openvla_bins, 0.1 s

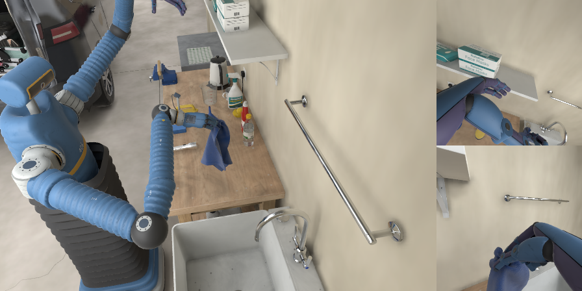R -14 -98 1320, 65 15 74, 74 9 -67, 3, tips 17 22 145, 15 43 143, 7 38 68, -9 36 57. L -200 -553 1234, 46 86 -22, -80 29 -53, 116, tips 15 27 139, 23 -111 142, 6 -111 142, -11 -111 137. Camera 1556, -6 -76 -65

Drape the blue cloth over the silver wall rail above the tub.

128 128 128 128 128 128 1 128 128 128 128 128 128 128 128 128 128 128 128 128 128 128 128 128 128 255 128 128 128 128 128 128 128 128 128 128 128 128
